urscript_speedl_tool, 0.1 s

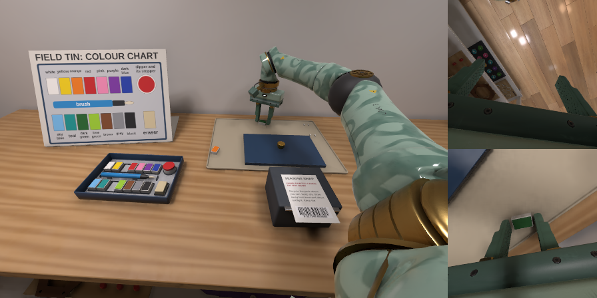R 154 345 638, 0 100 1, -85 -1 53, 37. L -340 262 -187, 2 100 -2, -69 0 -72, 110. Base. Head -46 37. Camera 368, 0 61 79, 100 0 0

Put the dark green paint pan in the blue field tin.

speedl(in_tool([0.000, 0.000, 0.000, 0.00, 0.00, 0.00]), a=5) # right
rq_move(255) # right
speedl(in_tool([0.000, 0.000, 0.000, 0.00, 0.00, 0.00]), a=5) # left
rq_move(0) # left
set_base([0.000, 0.000, 0.00])
set_head([0.00, 0.00])
